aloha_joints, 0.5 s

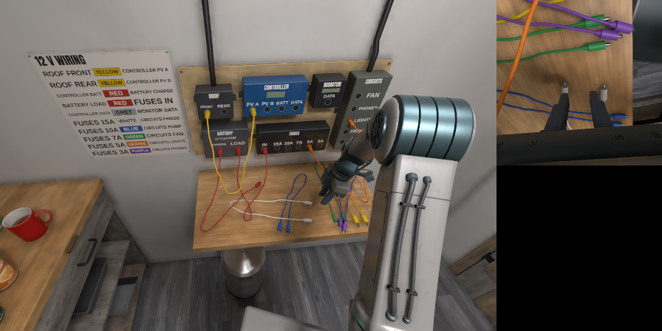R joints -3 36 -5 103 21 46 62, 567 38 944, -3 20 -98, -98 -20 -1, 28. Torso joints 560. Base. Head 15 43. Camera 4 171 1577, 71 18 -68, 25 -97 0
[-0.057, 0.622, -0.095, 1.792, 0.368, 0.800, 1.084, 0.26, 0.560, 0.000, 0.000, 0.000, 0.254, 0.751]

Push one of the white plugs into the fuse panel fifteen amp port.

[-0.015, 0.703, -0.071, 1.733, 0.509, 0.780, 1.167, 0.26, 0.560, 0.000, 0.000, 0.000, 0.253, 0.751]
